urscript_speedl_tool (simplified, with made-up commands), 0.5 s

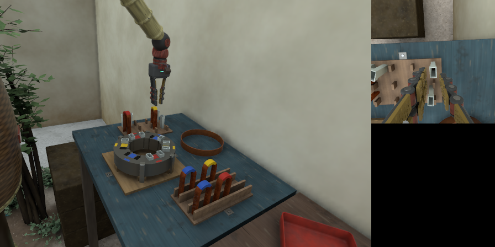R -100 384 1065, 0 100 0, 83 1 56, 24. Base. Camera 509, 4 42 91, 99 -10 0

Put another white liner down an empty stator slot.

speedl(in_tool([0.001, 0.000, 0.075, 0.00, -0.01, 0.00]), a=5)
rq_move(235)
set_base([0.000, 0.000, 0.000])
